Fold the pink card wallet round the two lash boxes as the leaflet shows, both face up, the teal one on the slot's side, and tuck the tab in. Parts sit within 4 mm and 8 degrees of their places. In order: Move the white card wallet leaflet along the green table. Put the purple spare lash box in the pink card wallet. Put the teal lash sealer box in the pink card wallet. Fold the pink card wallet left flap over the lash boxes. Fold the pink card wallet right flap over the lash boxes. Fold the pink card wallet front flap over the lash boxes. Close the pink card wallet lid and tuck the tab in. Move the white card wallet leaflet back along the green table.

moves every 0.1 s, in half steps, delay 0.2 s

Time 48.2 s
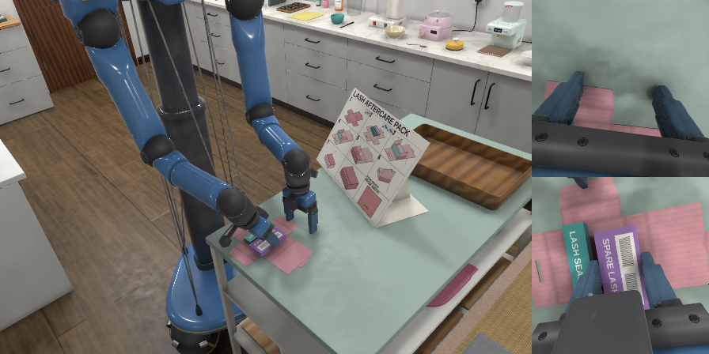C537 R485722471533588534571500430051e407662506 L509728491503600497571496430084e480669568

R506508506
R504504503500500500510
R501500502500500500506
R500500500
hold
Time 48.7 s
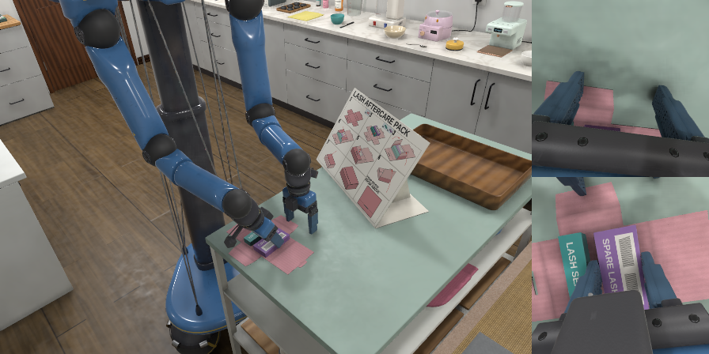C537 R487725474534588534571500430051e408661506 L509728491503600498571496430084e480669568

R500500500501498502500
R500496500507494508500
R500492500514490513500
R499490498516488516500
R498492501516488516500
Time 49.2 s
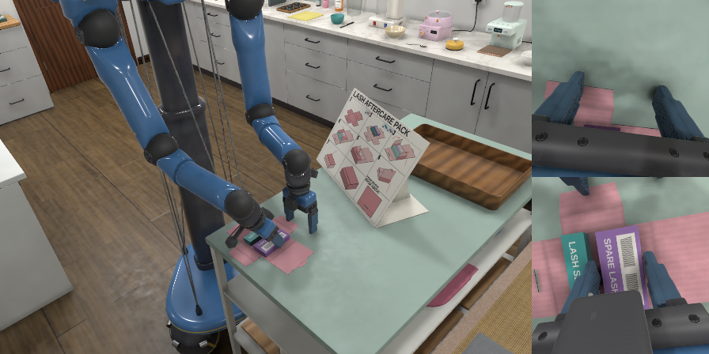C537 R487724474529588538573505432057e410660505 L509728491503600497571496430084e480669568

R492494507
R484496513502498504500
R482500517
R489500513
hold
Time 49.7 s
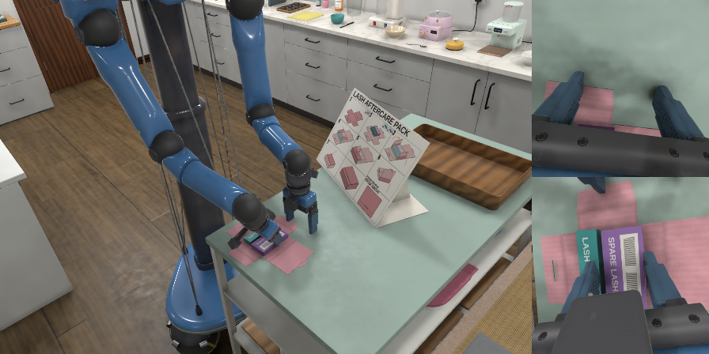C537 R485723476518586547576518438057e416656500 L509728491502600498571497430084e480669568

R500498500
R502494499495502498500
R503490501489504497500
R493490499486506496500 L501500502
R485490497484506495500 L502496504
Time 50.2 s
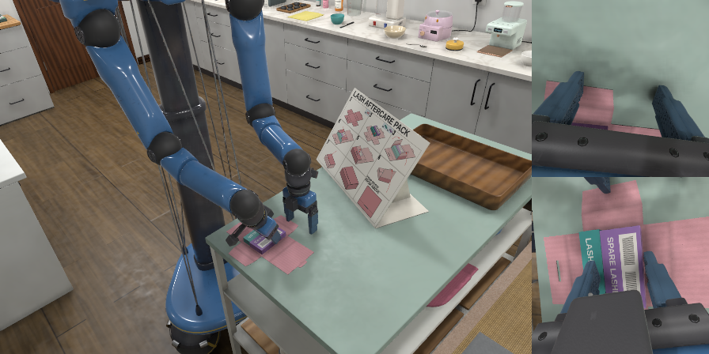C537 R484722477519588544576515437057e413658502 L509728491502600498571497430084e480669568

R474496494484506495500 L506496506
R471502493485506497500 L510496510
R477508495487506498500 L511498512
R485510497492504498500 L509500509
R492514498495502498500 L505502504
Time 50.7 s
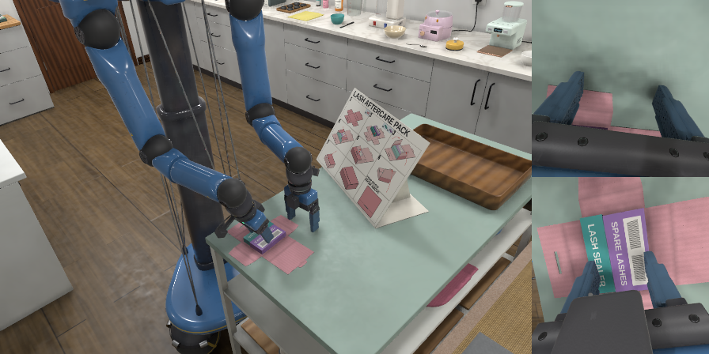C537 R478721475525592530572503431057e404664510 L510727493503600497571496430084e480669569

R497518499
R500512500
R500512500
hold
hold
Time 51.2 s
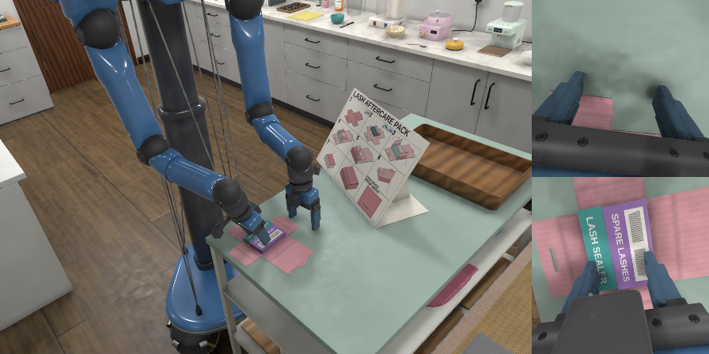C537 R477723475526593526571500430057e402665512 L511727494503600497571496430084e480669569

hold
L500504496
L501508493501500502500
L497508490
L494502489
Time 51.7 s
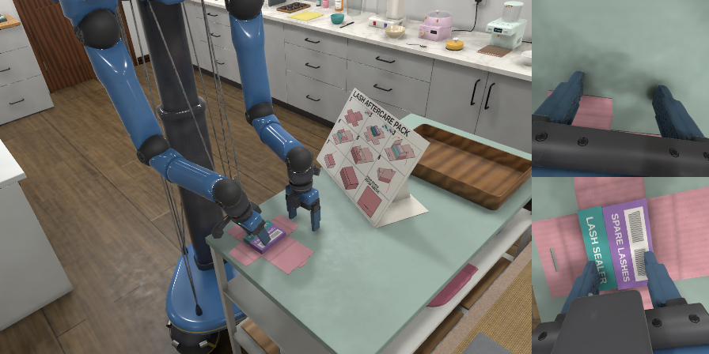C537 R477723475526593526571500430057e402665512 L511728493503600497571496430084e480669569

L495498491
L497494495
L501498497
L504504500
L502506499
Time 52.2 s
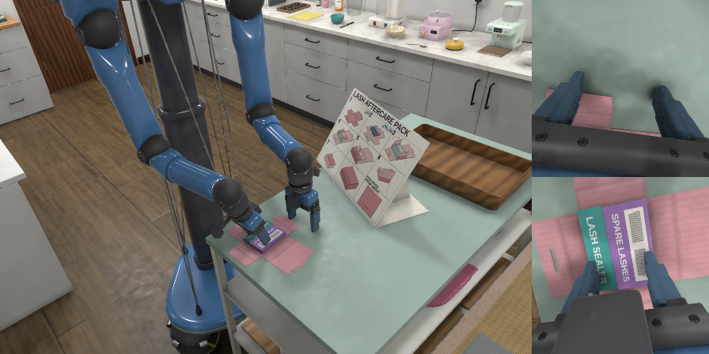C537 R477723475526593526571500430057e402665512 L510728493503600498571497429084e480669568

L495504496
L494500494
L496496493500500500500
L496490493
L493486492
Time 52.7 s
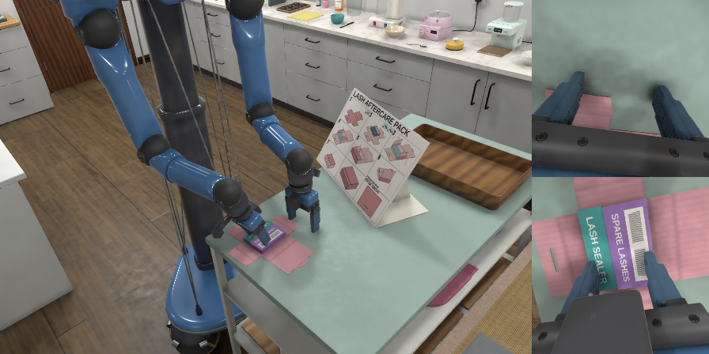C537 R477723475526593526571500430057e402665512 L511728493503600498571497429084e480669568

L492484490
L491484489
L488484486
L487488484
L485502481
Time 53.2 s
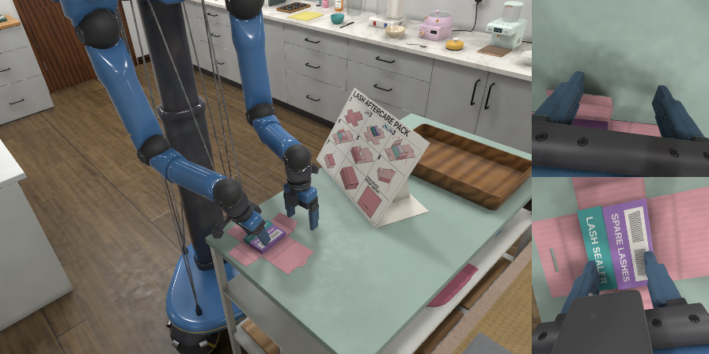C537 R477723475526593526572500430057e402665512 L509724491503600498570497429084e480669567

L485518481
L489526488
L493524492
L496514493
L496504493
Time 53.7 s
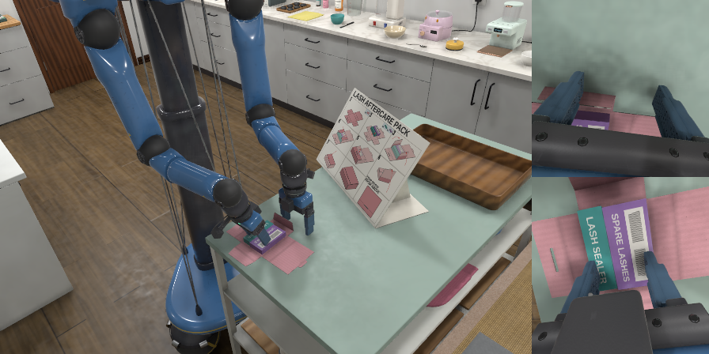C537 R477723475526593526572500430057e402665512 L506727488503600498571497430084e480669565

L499496494
L499490494
L496486493
L494484489
L491484487
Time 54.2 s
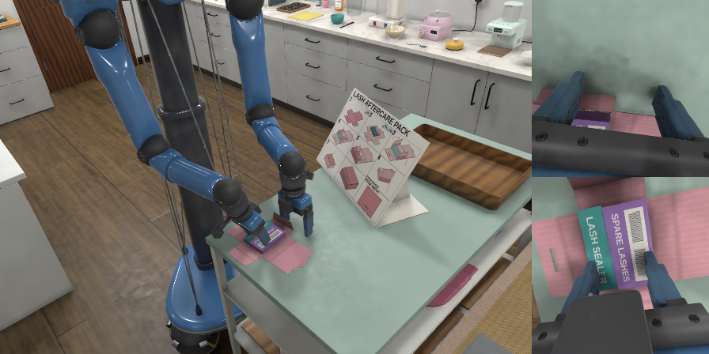C537 R477723475526593526571500430057e402665512 L505727487503600498571497429084e480669564

L490486485
L486490483
L485492481
L484498479
L485500481
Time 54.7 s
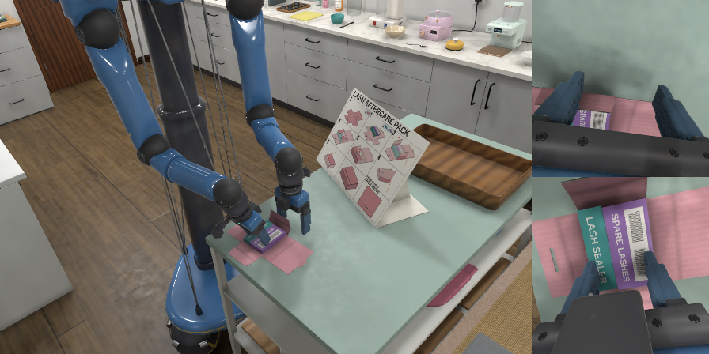C537 R477723475526593526571500430057e402665512 L503722485503600498570497429084e480668563

L490496485
L493490488
L490488485
L488494486
L489500488
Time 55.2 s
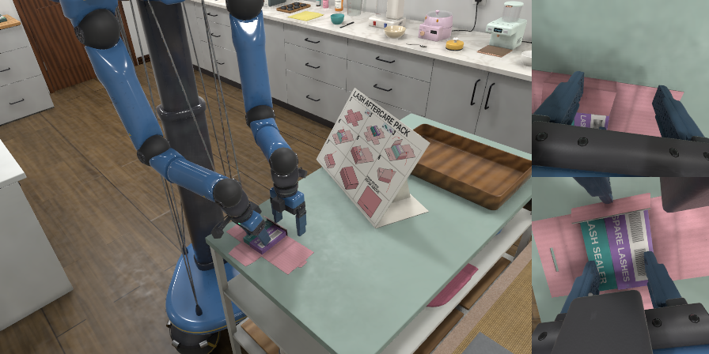C537 R477723475526593526572500430057e402665512 L499720481503600498571497429084e480668560

L492506490
L496510493
L501510497
L504506500
R500510500500500500460 L505504502500504500500
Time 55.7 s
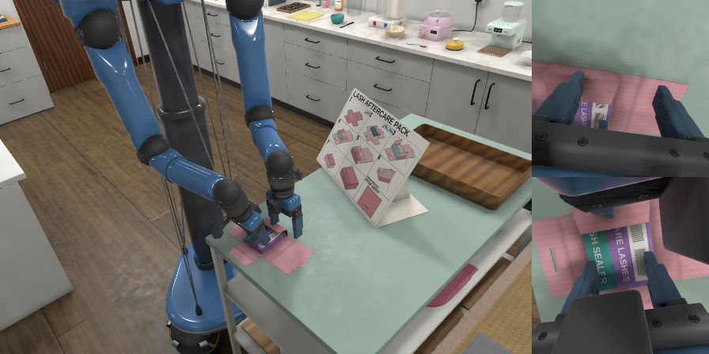C537 R477723475526593526572500430057e402665512 L497721479503600498571497429084e480667558

R499496498500500500460 L502502495505524504500
R493484492497502499460 L494504485511546508500
R479478475484504495460 L488506482514558508500
R461482458467508491466 L482508485518560508500
R446492448459510488500 L480508488523558508500
